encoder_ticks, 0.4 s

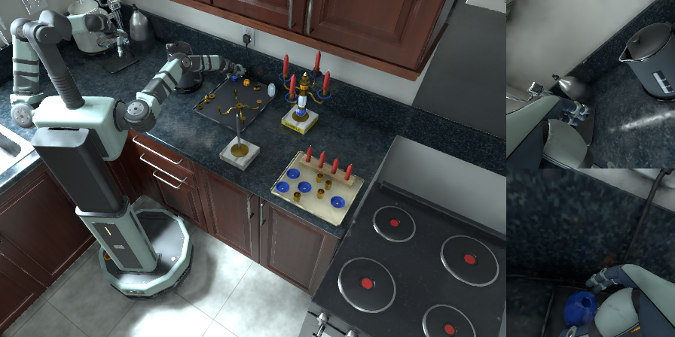R joints 104 19 -35 53 -22 -2 62, 673 -513 37, 39 26 -89, 56 -83 1, 62, tips 13 2 105, 20 76 106, 5 76 105, -9 34 56. L joints 150 -2 65 87 66 -24 -1, 489 -42 309, 0 0 -100, -100 0 0, 81, tips 13 10 103, 18 -89 104, 3 -89 105, -11 -90 102. Torso joints 770. Base. Camera -890 -704 1212, 62 4 -78, 5 -100 -1
3233,2262,1648,2650,1796,2024,2753,62,13,2,105,20,76,106,5,76,105,-9,34,56,3751,2020,2793,3035,2796,1776,2041,81,13,10,103,18,-89,104,3,-89,105,-11,-90,102,770,0,0,2048

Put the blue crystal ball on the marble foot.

3221,2265,1653,2643,1800,2029,2754,62,13,2,105,20,77,106,5,76,105,-9,34,55,3750,2020,2793,3034,2796,1776,2041,81,13,10,103,18,-89,104,3,-89,105,-11,-90,102,770,0,0,2048
